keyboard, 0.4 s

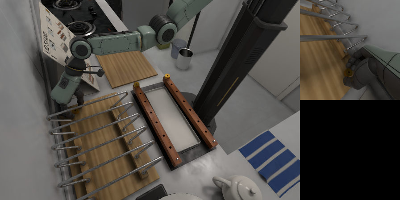R -270 588 386, 0 100 0, -54 0 -84, 32, tips 19 30 149, 31 82 150, 8 82 149, -13 49 80. Base. Camera 620, 7 79 61, 100 -9 0

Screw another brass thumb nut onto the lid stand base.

> x13 thumb 0 8 0 index 0 -7 0 middle 0 -7 1
